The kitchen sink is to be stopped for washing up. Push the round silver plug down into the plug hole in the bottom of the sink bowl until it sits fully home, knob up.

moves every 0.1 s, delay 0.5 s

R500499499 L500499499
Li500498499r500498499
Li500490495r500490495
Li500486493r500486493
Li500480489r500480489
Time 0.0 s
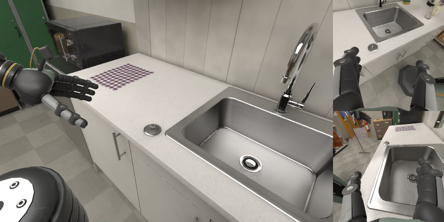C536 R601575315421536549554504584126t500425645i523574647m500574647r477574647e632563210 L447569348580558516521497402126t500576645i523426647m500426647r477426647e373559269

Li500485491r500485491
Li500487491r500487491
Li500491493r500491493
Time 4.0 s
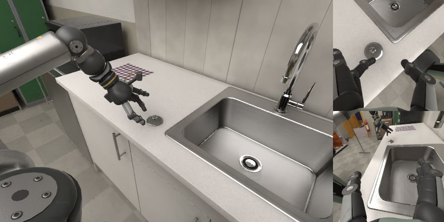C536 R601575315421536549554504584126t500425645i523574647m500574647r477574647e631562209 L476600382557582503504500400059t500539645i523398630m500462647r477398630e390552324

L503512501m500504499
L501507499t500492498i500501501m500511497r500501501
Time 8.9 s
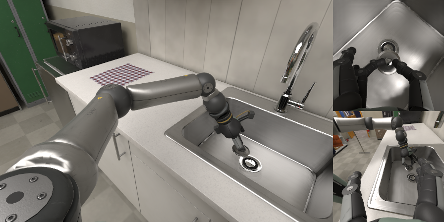C536 R601575315421536549554505584126t500425645i523574647m500574647r477574647e631563209 L570636380556583495491500400015t500518644i523421645m500485646r477421645e461572358

L516522497
L510521497
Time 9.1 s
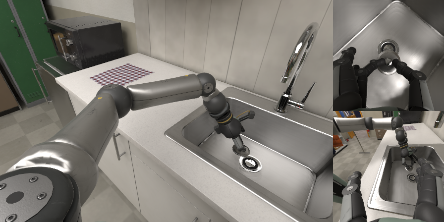C536 R601575315421536549554504584126t500425645i523574647m500574647r477574647e631563209 L572636380556583495491500400015t500518644i523421645m500485646r477421645e462572358

L506518498
L502515499
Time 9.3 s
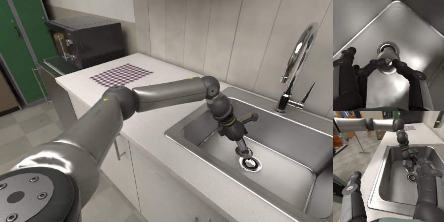C536 R601575315421536549554504584126t500425645i523574647m500574647r477574647e631563209 L576639380556583495491500400015t500518644i523421645m500485646r477421645e466573358

L500512499
L500510499
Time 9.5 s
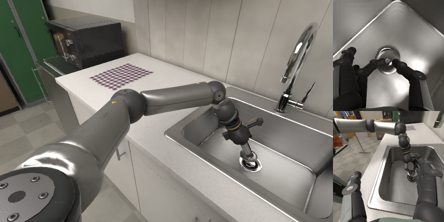C536 R601575315421536549554505584126t500425645i523574647m500574647r477574647e631563209 L580644379556583495491500400015t500518644i523421645m500485646r477421645e471576357

L499511499
L498515499
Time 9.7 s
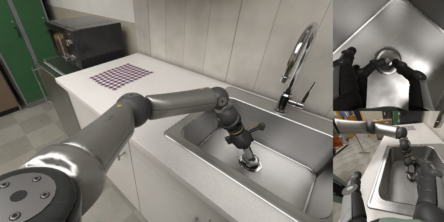C536 R601575315421536549554505584126t500425645i523574647m500574647r477574647e631563208 L583649379556583495491500400015t500518644i523421645m500485646r477421645e474578356

L498517499499500501500
L497516499
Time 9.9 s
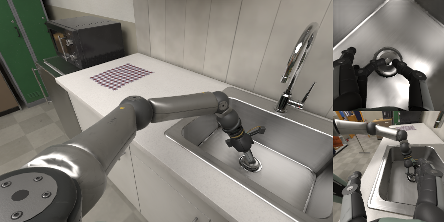C536 R601575315421536549554504584126t500425645i523574647m500574647r477574647e631563208 L584653379556583495491500400015t500518644i523421645m500485646r477421645e476580355

L497516499
hold
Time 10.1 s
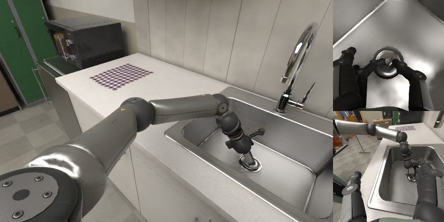C536 R601575315421536549554504584126t500425645i523574647m500574647r477574647e631563209 L584654379557582496491501400014t500518644i523421645m500485646r477421645e476581355

hold
L497506499
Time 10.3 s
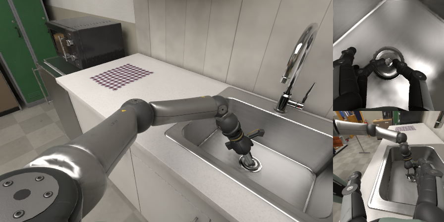C536 R601575315421536549554504584126t500425645i523574647m500574647r477574647e631563209 L585655379557582496491502400014t500518644i523421645m500486646r477420644e477582355

L497498499
L498496499e503494501
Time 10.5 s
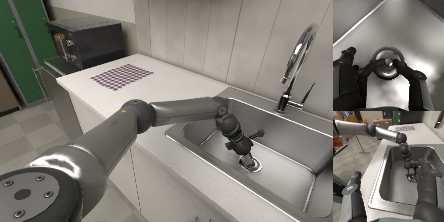C536 R601575315421536549554504584126t500425645i523574647m500574647r477574647e632563210 L585655380557582497491502400014t500517644i523421645m500486646r477420644e477582356

hold
hold
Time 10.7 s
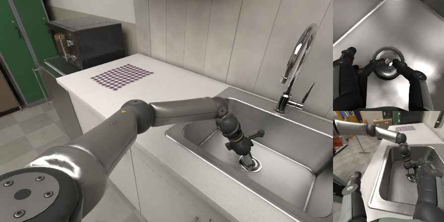C536 R601575315421536549554504584126t500425645i523574647m500574647r477574647e632563210 L585656380557582497491503400014t500517644i523421645m500486646r477420644e477582355

hold
L499498499t500490497i500501500m500513495r500502501
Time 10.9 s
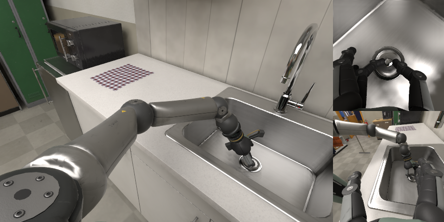C536 R601575315421536549554504584126t500425645i523574647m500574647r477574647e631563210 L585655380557582497491502400014t500518644i523421645m500486646r477420644e477582355

L499499499t500497499m500505498r500501500
L498500499t500501500i500499500m500499500r500501500
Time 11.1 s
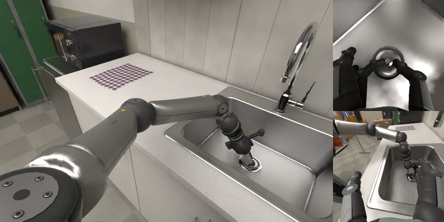C536 R601575315420536549554505584126t500425645i523574647m500574647r477574647e631562209 L584655379556583496491501400015t500518644i523421645m500486646r477420644e476581355

Li500499500r500500501
Lt500501500r500500501
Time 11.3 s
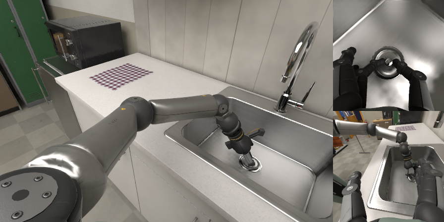C536 R601574315420536549554504584126t500425645i523574647m500574647r477574647e631562209 L584655379556583496491501400015t500518645i523421645m500486646r477420644e476580355

L499498499t500501500m500500499
L499491499t500503500m500498500r500499499
L498481499t500507500i500492496m500492500r500494496
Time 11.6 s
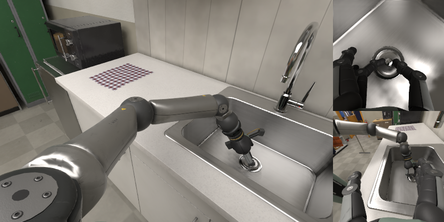C536 R600575315420536549554504584126t500425645i523574647m500574647r477574647e631562208 L584655379556583495491501400015t500518645i523422645m500485646r477420644e476580355

L495469500t500510500i500486492m500488500r500488493
L491461500t500512500i500486492m500487500r500486492
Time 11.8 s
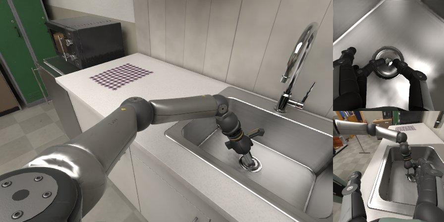C536 R601575315421536549554504584126t500425645i523574647m500574647r477574647e631562209 L584655379556583495491500400018t500519645i523421645m500484646r477420644e476580355

L485457501t500512500i500487491m500488501r500487491
L481456502t500513500i500490492m500489501r500490493e484480505
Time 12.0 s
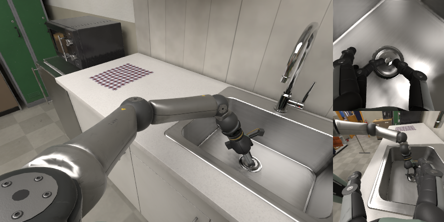C536 R601575315421536549554504584126t500425645i523574647m500574647r477574647e631562209 L584655379556583495491500400019t500520645i523421645m500483646r477419644e476580355

L477455502t500513500i500495496m500489500r500493494e482478505
L476456502i500493494m500491500r500496496e483480504
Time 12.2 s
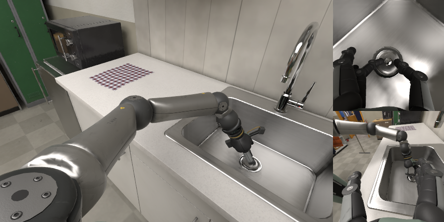C536 R601575315421536549554505584126t500425645i523574647m500574647r477574647e631562208 L584651379556583495491500400024t500522645i523419644m500481646r477418643e475579355

L478461502i500496496r500497497e485484502
L482468501i500497497e489486501
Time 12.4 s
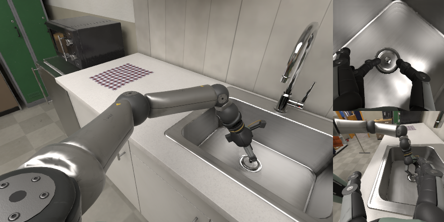C536 R601575315420536549554505584126t500425645i523574647m500574647r477574647e631562209 L582643379556583495491500400038t500529645i523409638m500473646r477409638e472576357

L487475501
L491484499
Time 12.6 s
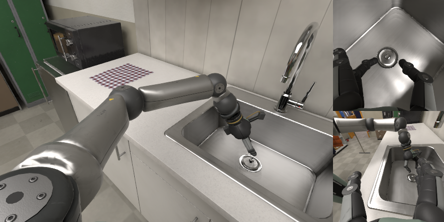C536 R601575315420536549554505584126t500425645i523574647m500574647r477574647e631562209 L578633379556583495491500400052t500535645i523403634m500466647r477402633e468571358

L495491499r500496496
hold
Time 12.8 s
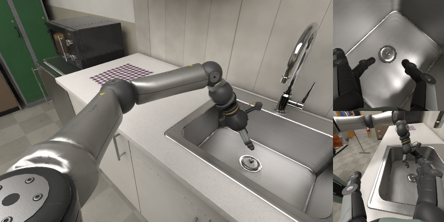C536 R601575315421536549554504584126t500425645i523574647m500574647r477574647e631563209 L573624380556583495491500400065t500542645i523401632m500460647r477401632e463567359

hold
hold
